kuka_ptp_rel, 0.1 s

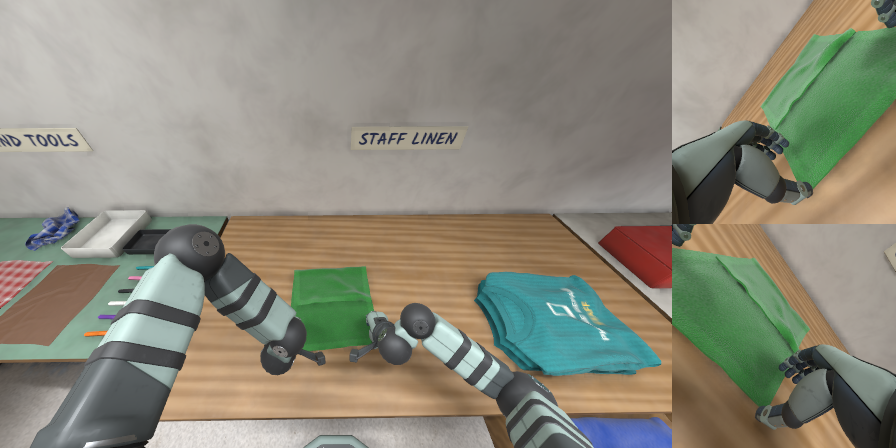R joints 33 31 130 117 85 73 -42, 419 -105 847, 0 0 -100, 100 6 0, 52, tips 12 7 104, 18 72 106, 3 72 105, -11 72 102. L joints 102 5 38 124 59 48 31, 403 112 851, 1 0 -100, -100 -8 -1, 52, tips 12 -7 105, 17 -71 105, 3 -72 105, -11 -72 102. Torso joints 794. Base. Head 0 42. Camera 137 0 1535, 74 0 -67, 0 -100 0

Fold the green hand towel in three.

R: PTP_REL {A1 -0.02, A2 -0.02, A3 0.02, A4 0.03, A5 0.11, A6 0.03, A7 0.10}
L: PTP_REL {A1 -0.05, A2 -0.10, A3 0.01, A4 0.06, A5 0.16, A6 0.06, A7 0.25}
L: GRIP(52.5)
